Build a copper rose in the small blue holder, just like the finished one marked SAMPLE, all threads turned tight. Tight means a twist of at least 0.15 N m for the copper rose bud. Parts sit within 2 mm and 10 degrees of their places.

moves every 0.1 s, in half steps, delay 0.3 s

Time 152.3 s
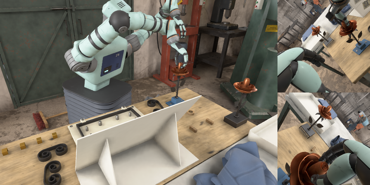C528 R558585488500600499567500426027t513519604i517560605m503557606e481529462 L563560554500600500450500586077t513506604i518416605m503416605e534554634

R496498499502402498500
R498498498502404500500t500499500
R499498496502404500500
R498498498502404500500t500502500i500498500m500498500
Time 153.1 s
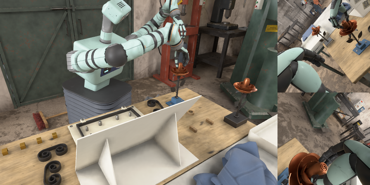C528 R558585488500600499578500562028t513519604i517560605m503559606e481557433 L563560554500600500450500586077t513506604i518416605m503416605e533554634

R496498499m500496500
R496498499500506500500t500506499i500496499m500499499
R496498499500524500500t501513497i500492498m500499498e490488490
R496496499500540500500i500493498
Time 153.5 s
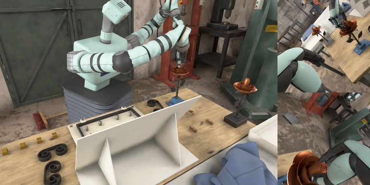C528 R558585488500600500545500589020t513521605i518555606m503552606e486563438 L563560554500600500450500586077t513506604i518416605m503416605e533554634

R496496499500564500500m500497499
R496496499500586500500t502511497i499493498
R496496501500594500500t502512497i499492498m501496499
R498496502500596500500t503513496i499491497m501496498
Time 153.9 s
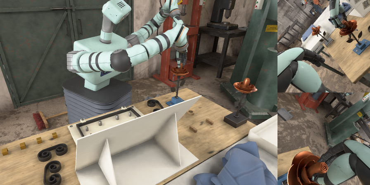C528 R558585488500600500559500581018t512523604i518554606m503552605e484561435 L563560554500600500450500586077t513506604i518416605m503416605e533554634

R498496502500598500500
R498496502500598500500
R496496499498598500500
R496496499498598500500
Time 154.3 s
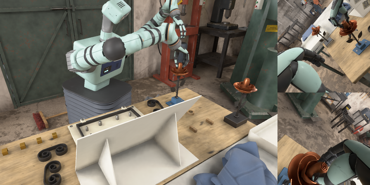C528 R558585488499600500597501524017t512523604i518554606m503552605e478547435 L563560554500600500450500586077t513506604i518416605m503416605e533554634

R498496502498598500500
R498496502498598500500
R498496502498590500500
R496496501498576502500t502511497i500492498m500497499
